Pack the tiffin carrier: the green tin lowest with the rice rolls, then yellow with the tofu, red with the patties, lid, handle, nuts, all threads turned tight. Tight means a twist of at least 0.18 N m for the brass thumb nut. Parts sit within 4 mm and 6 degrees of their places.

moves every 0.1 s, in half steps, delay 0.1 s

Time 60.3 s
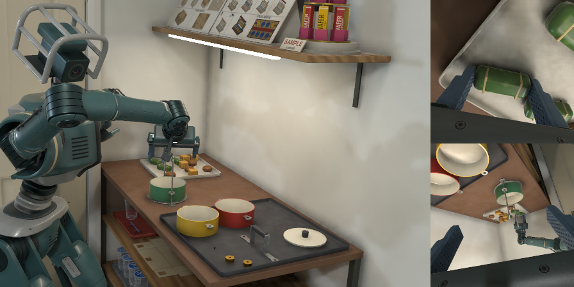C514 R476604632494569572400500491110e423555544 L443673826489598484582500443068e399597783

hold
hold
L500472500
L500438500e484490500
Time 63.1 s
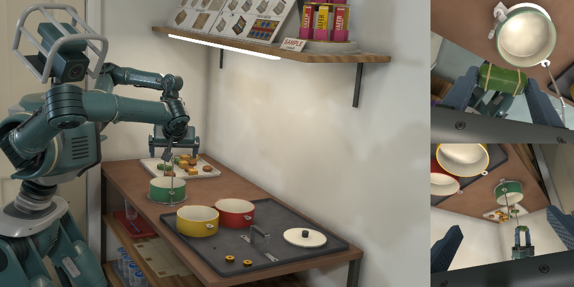C514 R476604632494569572400500491110e423555544 L458625733486598487572501430061e402573780

L511576439498504500500
L506588458
L503578480
L501558494
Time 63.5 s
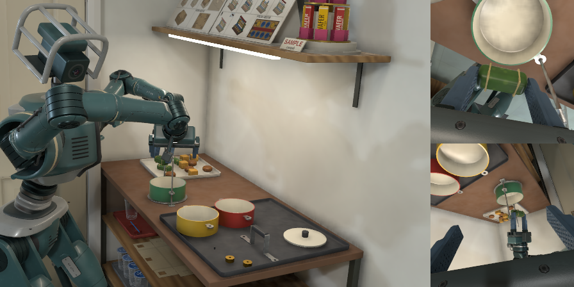C514 R476604632494569572400500491110e423555544 L459642724486598486570500429061e412579781

L500532500
hold
hold
L500498500
L500502500
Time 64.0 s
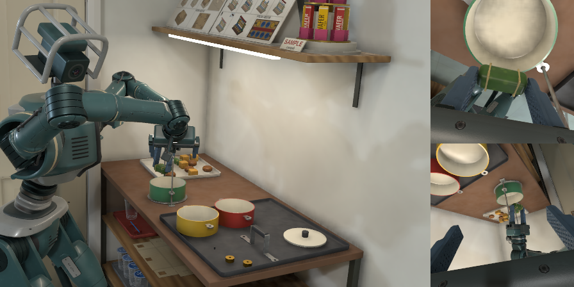C514 R476604632494569572400500491110e423556544 L459646724486598486570500429061e413579781

L502524500
L502548500
L504566501
L504574501
